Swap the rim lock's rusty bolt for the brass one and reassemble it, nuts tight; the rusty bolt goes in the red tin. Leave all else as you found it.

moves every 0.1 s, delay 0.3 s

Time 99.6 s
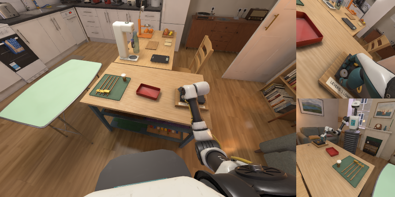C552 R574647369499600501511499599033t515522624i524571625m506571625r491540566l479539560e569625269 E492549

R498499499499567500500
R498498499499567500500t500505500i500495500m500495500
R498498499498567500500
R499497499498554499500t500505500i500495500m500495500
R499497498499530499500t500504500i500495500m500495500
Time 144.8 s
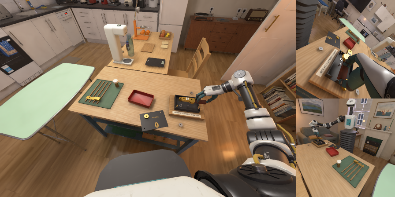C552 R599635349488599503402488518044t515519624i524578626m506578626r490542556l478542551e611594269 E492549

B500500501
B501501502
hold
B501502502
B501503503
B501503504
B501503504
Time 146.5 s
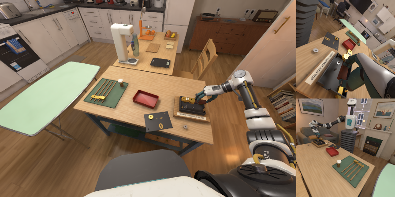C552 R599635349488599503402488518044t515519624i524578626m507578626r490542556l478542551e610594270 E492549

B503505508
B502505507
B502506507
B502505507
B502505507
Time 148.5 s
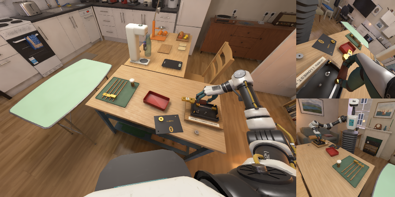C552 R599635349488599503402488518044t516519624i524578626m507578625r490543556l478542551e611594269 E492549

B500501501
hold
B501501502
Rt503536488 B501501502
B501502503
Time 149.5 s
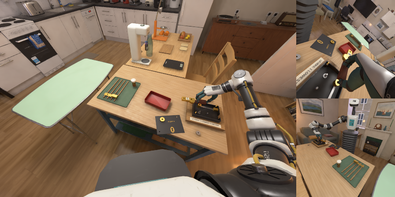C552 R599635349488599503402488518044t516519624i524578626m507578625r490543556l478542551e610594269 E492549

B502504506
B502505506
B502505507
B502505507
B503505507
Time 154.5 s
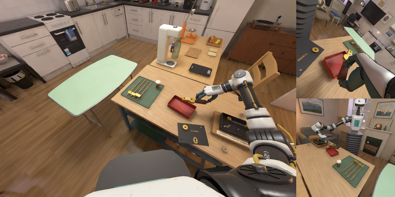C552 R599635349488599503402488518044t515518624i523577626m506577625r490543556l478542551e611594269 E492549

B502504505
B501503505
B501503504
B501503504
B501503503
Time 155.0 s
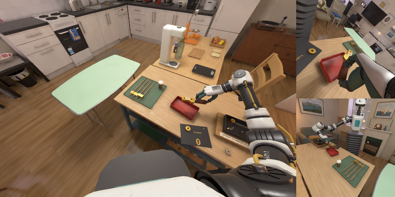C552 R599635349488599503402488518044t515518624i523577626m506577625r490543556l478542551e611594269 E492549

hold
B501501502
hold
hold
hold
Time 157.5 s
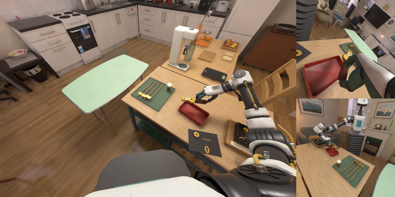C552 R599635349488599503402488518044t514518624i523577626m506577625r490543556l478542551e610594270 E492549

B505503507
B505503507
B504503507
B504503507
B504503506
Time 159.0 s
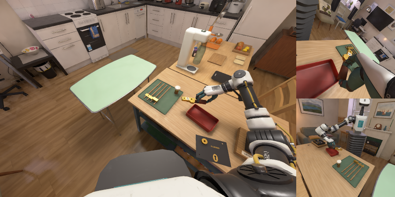C552 R599635349488599503402488518044t515518624i523577626m506577625r490543556l478542551e611594269 E492549

hold
B500500501
hold
B501501502
B502501502
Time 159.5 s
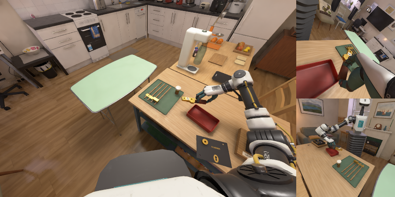C552 R599635349488599503402488518044t515518624i523577626m506577625r490543556l478542551e611594269 E492549

B502501503
B502501503
B503502504
B503503505
B503503505
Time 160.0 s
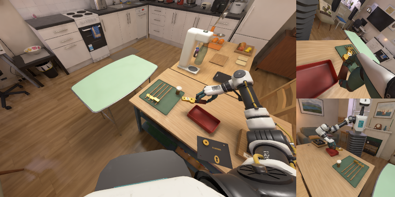C552 R599635349488599503402488518044t515518624i523577626m506577625r490543556l478542551e611594269 E492549

B503502505
B504502505
B504503506
B504503507
B504503507
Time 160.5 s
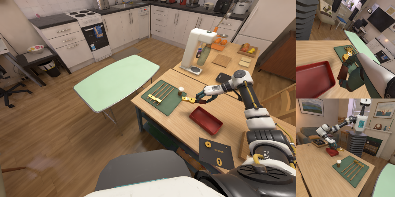C552 R599635349488599503402488518044t515518624i523577626m506577625r490543556l478542551e611594269 E492549

B505503507
B505504507
B505504507
B504503507
B504503507
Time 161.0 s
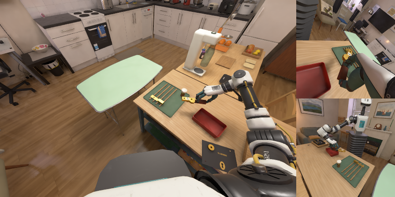C552 R599635349488599503402488518044t515518624i523577626m506577625r490543556l478542551e610594270 E492549

B504503507
B505503507
B505503507
B504503507
B504503506
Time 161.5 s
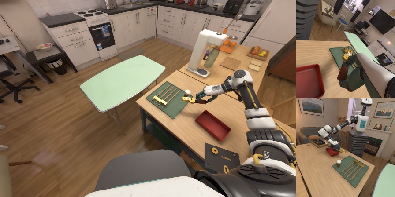C552 R599635349488599503402488518044t515518624i523577626m506577625r490543556l478542551e611594269 E492549

B504503506
B504503506
B503503506
B503502505
B503502504
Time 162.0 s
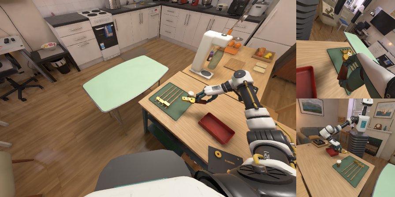C552 R599635349488599503402488518044t515518624i523577626m506577625r490543556l478542551e611594269 E492549

B503502503
B502502503
B502501503
B501501503
hold
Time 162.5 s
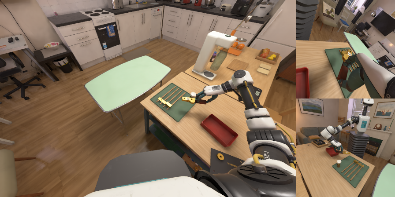C552 R599635349488599503402488518044t515518624i523577626m506577625r490543556l478542551e611594269 E492549

B501501501
hold
hold
B500500501
hold
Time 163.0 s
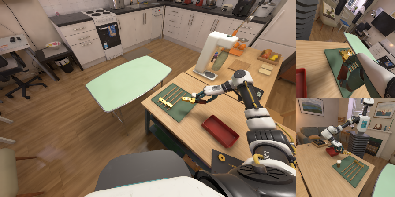C552 R599635349488599503402488518044t515518624i523577626m506577625r490543556l478542551e610594270 E492549

B501501502
B502501503
B503502504
B503502504
B503502504
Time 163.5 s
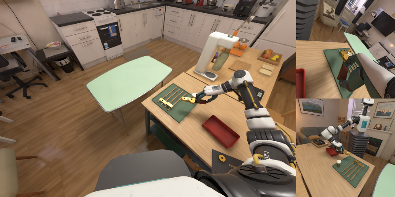C552 R599635349488599503402488518044t515518624i523577626m506577625r490543556l478542551e610594270 E492549

B503502505
B503503505
B504503506
B504503506
B504503507
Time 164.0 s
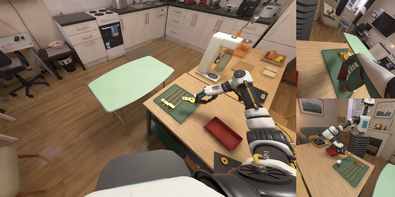C552 R599635349488599503402488518044t515518624i523577626m506577625r490543556l478542551e611594269 E492549

B504503507
B505503507
B505503507
B504503507
B504503507
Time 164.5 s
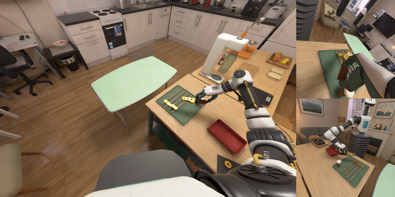C552 R599635349488599503402488518044t515518624i523577626m506577625r490543556l478542551e611594269 E492549

B505504507
B505504507
B504503507
B504503507
B504503506
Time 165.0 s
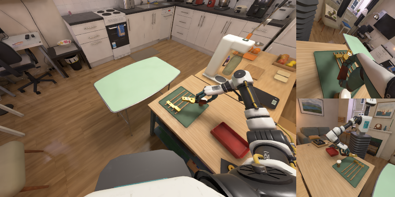C552 R599635349488599503402488518044t515518624i523577626m506577625r490543556l478542551e611594269 E492549

B504503505
B504502505
B503502505
B503502505
B503502505
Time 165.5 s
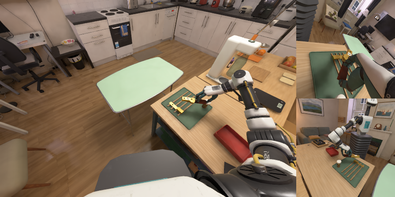C552 R599635349488599503402488518044t515518624i523577626m506577625r490543556l478542551e611594269 E492549

B503502504
B502502503
hold
B501501501
B501500501
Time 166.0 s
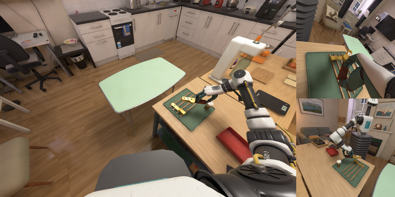C552 R599635349488599503402488518044t515518624i523577626m506577625r490543556l478542551e611594269 E492549

hold
hold
hold
hold
E498500
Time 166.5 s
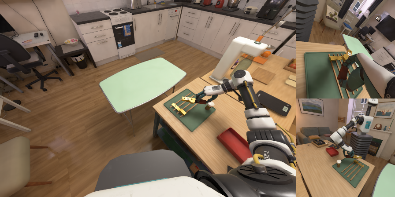C552 R599635349488599503402488518044t515518624i523577626m506577625r490543556l478542551e610594269 E492549

E485500
E460499
E427499
E394498
E367498
E348498
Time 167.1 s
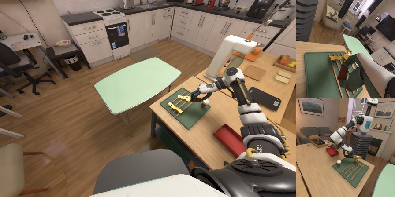C552 R588635356488599502401488510044t515518624i523577626m506577625r490543556l478542551e607594278 E488549

E340498
E342498
E356498
E379498
E412499
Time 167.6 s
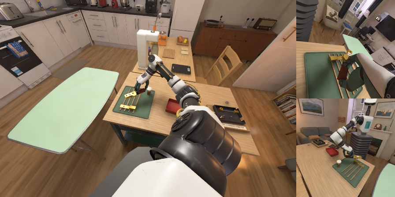C551 R485635381490599493419488443044t515518624i523577626m506577625r490543556l478542551e550594333 E447548

E448499
hold
hold
hold
hold
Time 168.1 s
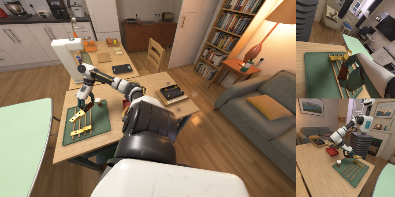C549 R412636351494599489458488410044t515518624i523577626m506577625r490543556l478542551e492595342 E417548

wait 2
R501489496499502501500
R500482493499505500500
R500482487499511500500
R499489481499517500500
R499495477499520501500
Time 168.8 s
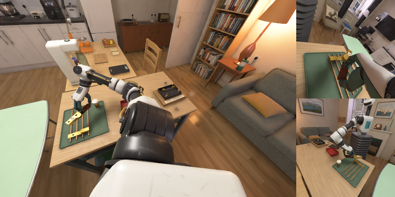C549 R409634348494599489459488410044t515518624i523577626m506577625r490543556l478542551e489595342 E415548

R498496476499521501500
R497497476499521501500
R496499476498521501500
R497503475498521501500
R497509476499520501500
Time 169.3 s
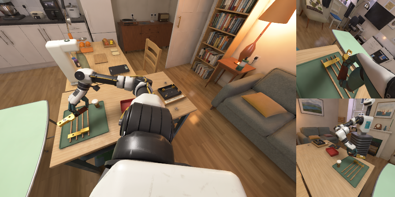C549 R407632339492599492435488425044t515518624i523577626m506577625r490543556l478542551e502589347 E415548

R497518477499519501500
R497526479499517502500
R498531484499512502500
R498532489499508501500
R499528495
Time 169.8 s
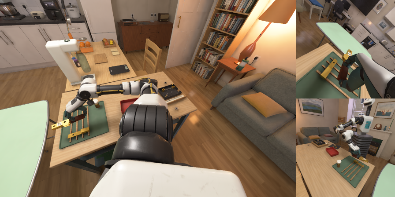C549 R406638329490599494414488450044t515518624i523577626m506577625r490543556l478542551e510590347 E415548

R499520497
R500509499
R500501498500500502500
hold
hold
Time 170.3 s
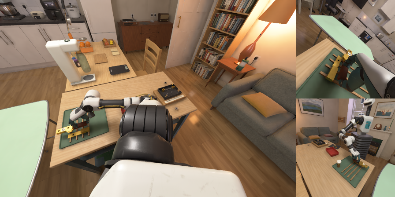C549 R405652325489599494410488459044t515518624i523577626m506577625r490543556l478542551e511608334 E415548

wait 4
Rt504536489i498479495
R500497499
R500497499500500502500
hold
hold
R501500500500501500500
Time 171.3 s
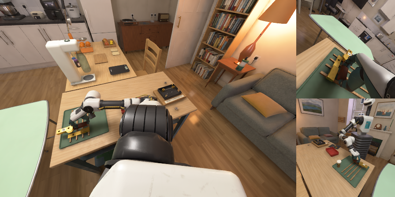C549 R405652325489599495410487459044t515518624i523577626m506577625r490543556l478542551e511609333 E415548

R501505502
R501508502500501500500
R501509501
R500508500
R500508500
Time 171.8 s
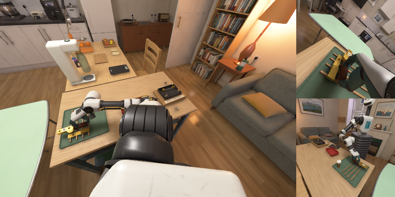C549 R405653326489599495409488460044t515518624i523577626m506577625r490543556l478542551e511610332 E415548

R500505499
R501503499
hold
R500498498500500501500
hold
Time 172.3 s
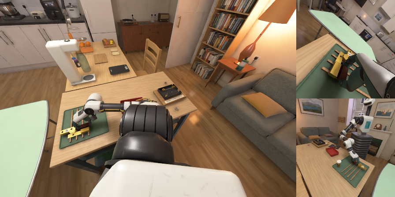C549 R405659327489599495409488460044t515518624i523577626m506577625r490543556l478542551e511613329 E415548

hold
hold
R500499499500500500500t502519496i499490498m500490497
Rt500499500i500499500m500499500
Rt500498500i500502500m500502500
R501499499t500497500i500504500m500504500
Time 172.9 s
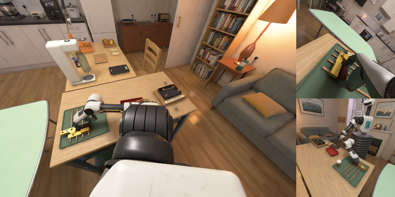C549 R405660327489599496409488460044t515518624i523577626m506577625r490543556l478542551e510614329 E415548

Rt500495500i500506500m500506500r500499502l500499501
Ri500504500r500500504l501497503
Rt500499500i501500500m500499500r500499504l501498505
Ri500498500r500497504
Rm500498500r500498504l500500502
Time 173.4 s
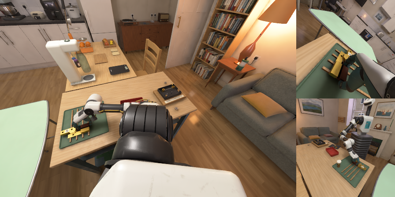C549 R405660327489599496409489460053t515513624i523581626m506581625r490543557l478541551e510614329 E415548

Rt500501500r500498503l500500502
Rr500500502
R500497499r500500502l500500502
R500489499
R500479499500501500500r500500502l501500502
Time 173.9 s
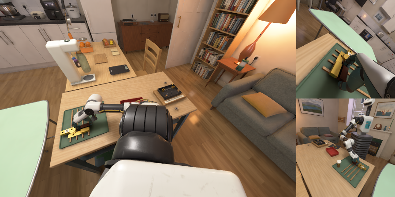C549 R405660327489599496409488460054t515512624i523581626m506581625r490540563l478539557e510614329 E415548

R497474497500506500500
R492475495501513499500t500505500i500495500m500495500
R486483491501523499500
R481491489500531498500t500505500i500495500m500495500
R478498488500535498500t500504500i500496500m500496500
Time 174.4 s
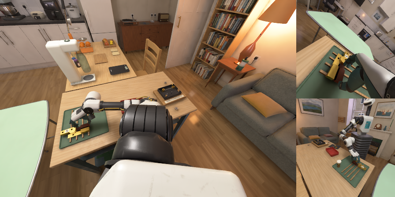C549 R404653326489599496407489464053t515513624i523581626m506581625r490540566l479539559e511611332 E415548

R476499489500536498500m500498500
R477500489500536498500t501515497i500492498m500493498r500501498l500500498
R478499489500536498500t500505499i500497499m500498499r500501500l499500500
R478499488500536497500t500498500i500502500m500501500l500500501
R478499488500536497500t500493502i500504501r500500501
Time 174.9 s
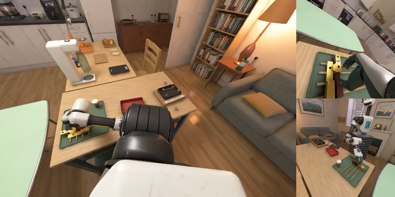C549 R395650322491600501401491515039t515520624i523573626m506574625r490540566l479539559e500627309 E415548

R477499488500536498500m500502501
R478499488500536498500
R479499489499534498500
R481499490499531499500
R485498492499525500500
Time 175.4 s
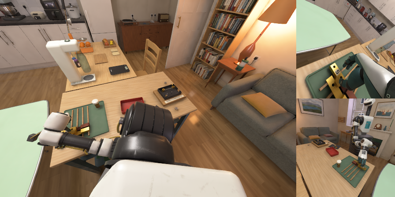C548 R384650318496600503427495568038t515520625i523573625m506573625r490540566l479539560e479630282 E415548

R490498493500518500500
R495498496500509500500
hold
hold
R501498500500500500500
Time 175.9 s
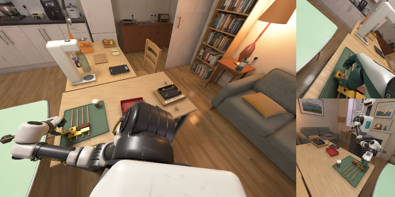C548 R377650314499600502461497592038t515520625i523573625m506573625r490540566l479539560e463623272 E415548

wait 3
R502504499
R502511499
R502517499
R501517500500499500500
R502516500
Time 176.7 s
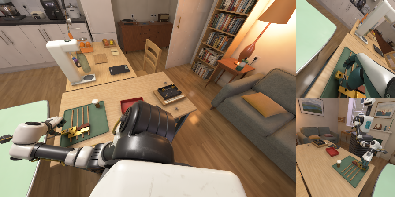C548 R377650314499600502462498593038t515520625i523573625m506573625r490540566l479539560e462623271 E415548

R501514499
R501512499
R500508499
R501504499
hold
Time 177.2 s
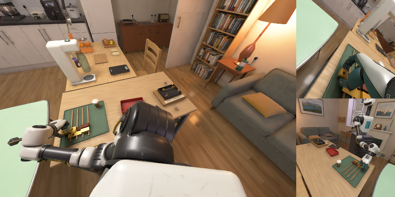C548 R377658315499600502462498592038t515520625i523573625m506573625r490540566l479539560e465624272 E415548

hold
Rt500507500i500495500m500495500
hold
Rt500506500i500495500m500495500
Rt500505500i500495500m500495500
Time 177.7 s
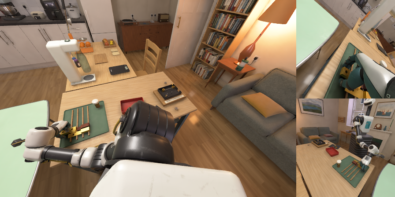C548 R377662315499600502462498592038t515520625i523573625m506573625r490540566l479539560e465624272 E415548

Rt500505500i500495500m500495500
Rt500500499i500495500m500495500
Rt500505498i500498499m500499499
Rt501512497i499496499m500496498r500500498l500500498
Rt502519495i499494498m500494497r500500497
